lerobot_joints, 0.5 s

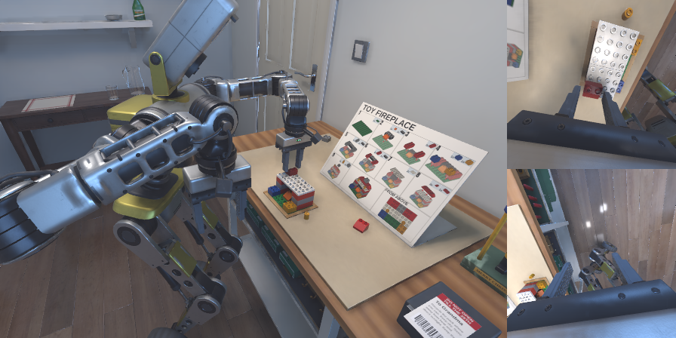R joints 149 81 -122 128 114 -105 98, 290 -320 223, 0 0 -100, -77 -64 0, 73. L joints 93 35 -89 112 -87 92 27, 391 104 111, 0 0 -100, -76 -65 0, 41. Torso joints 343. Base. Camera 442 -704 588, -19 83 -52, 97 23 1
{"right_j1.pos": 149.4, "right_j2.pos": 80.6, "right_j3.pos": -122.2, "right_j4.pos": 128.1, "right_j5.pos": 113.8, "right_j6.pos": -105.4, "right_j7.pos": 98.1, "right_grip.pos": 66, "left_j1.pos": 92.7, "left_j2.pos": 35.5, "left_j3.pos": -88.6, "left_j4.pos": 111.8, "left_j5.pos": -86.8, "left_j6.pos": 92.1, "left_j7.pos": 26.8, "left_grip.pos": 37, "t1.pos": 342.9, "forward.pos": 0.0, "left.pos": 0.0, "turn_left.pos": 0.0}

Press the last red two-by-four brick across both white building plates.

{"right_j1.pos": 149.4, "right_j2.pos": 80.6, "right_j3.pos": -122.2, "right_j4.pos": 128.1, "right_j5.pos": 113.7, "right_j6.pos": -105.4, "right_j7.pos": 98.1, "right_grip.pos": 66, "left_j1.pos": 95.1, "left_j2.pos": 52.0, "left_j3.pos": -85.1, "left_j4.pos": 113.6, "left_j5.pos": -83.5, "left_j6.pos": 97.2, "left_j7.pos": 12.6, "left_grip.pos": 37, "t1.pos": 342.9, "forward.pos": 0.0, "left.pos": 0.0, "turn_left.pos": 0.0}
